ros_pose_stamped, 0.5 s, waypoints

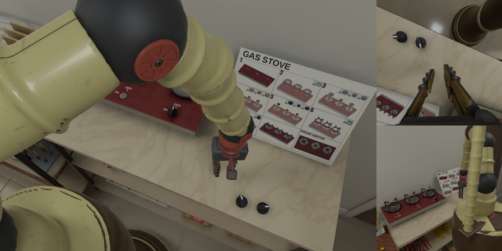R 453 -295 949, 1 2 -100, -40 92 1, 27. Base. Camera 111 -328 1790, 46 20 -87, 38 -92 -1
pose: {position: {x: 0.4533, y: -0.2953, z: 0.9491}, orientation: {x: -0.206, y: 0.979, z: 0.006, w: 0.006}}
gripper: {position: 0.0269}
base: {forward: 0.0000, left: 0.0000, turn_left: 0.000}

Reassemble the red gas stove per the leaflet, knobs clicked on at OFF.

pose: {position: {x: 0.4002, y: -0.3862, z: 0.9250}, orientation: {x: -0.290, y: 0.957, z: 0.003, w: 0.001}}
